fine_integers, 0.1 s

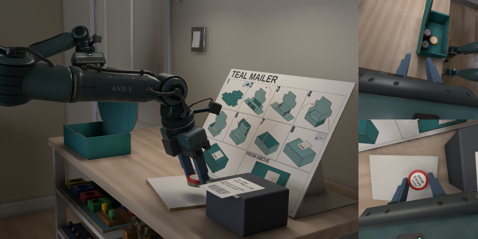R 560 -526 904, 36 1 -93, 2 -100 0, 46. L 594 178 1038, 1 -64 -77, -100 -1 0, 36. Base. Camera 43 -1301 1204, 51 84 -18, 86 -52 1
56033,-52553,90380,-30808,-322,-5747,4622,59415,17791,103781,18322,-18112,6588,3598,0,0,0

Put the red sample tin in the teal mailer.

56033,-52553,91780,-30809,-315,-5744,4350,59419,17784,103780,18322,-18111,6588,3598,-2,3,-3
